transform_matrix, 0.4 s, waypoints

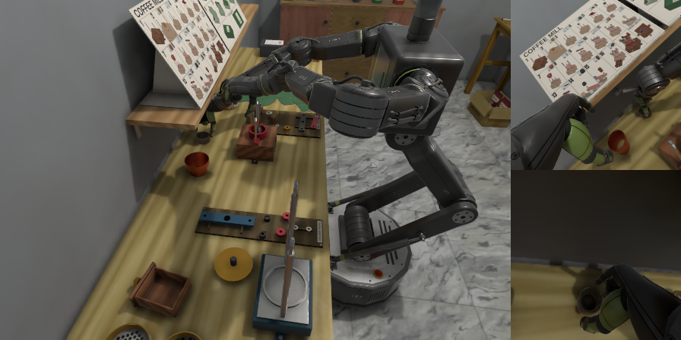R 712 -34 49, 14 28 -95, 90 -45 0, 45, tips 15 6 125, 15 88 125, 7 43 74, -10 40 66, -22 39 60. L 541 135 272, 39 -11 -91, -88 24 -41, 54, tips 15 0 125, 15 -94 125, 6 -44 74, -10 -40 66, -22 -39 60. Base. Camera 361 976 760, 10 -74 -66, -99 -14 0
right matrix: 0.423 0.895 0.138 0.712 0.850 -0.445 0.281 -0.034 0.313 -0.002 -0.950 0.049; gripper: 0.045; thumb: 0.015 0.006 0.125; index: 0.015 0.088 0.125; middle: 0.007 0.043 0.074; ring: -0.010 0.040 0.066; little: -0.022 0.039 0.060
left matrix: -0.268 -0.879 0.395 0.541 -0.963 0.244 -0.111 0.135 0.001 -0.410 -0.912 0.272; gripper: 0.054; thumb: 0.015 0.000 0.125; index: 0.015 -0.094 0.125; middle: 0.006 -0.044 0.074; ring: -0.010 -0.040 0.066; little: -0.022 -0.039 0.060
base: 0.000 0.000 0.000

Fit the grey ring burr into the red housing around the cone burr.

right matrix: 0.422 0.896 0.139 0.716 0.851 -0.445 0.281 -0.036 0.313 -0.001 -0.950 0.031; gripper: 0.044; ring: -0.010 0.041 0.065; little: -0.021 0.039 0.060
left matrix: -0.268 -0.879 0.395 0.541 -0.963 0.245 -0.109 0.136 0.000 -0.410 -0.912 0.272; thumb: 0.016 0.000 0.125; index: 0.016 -0.095 0.125; little: -0.021 -0.039 0.060
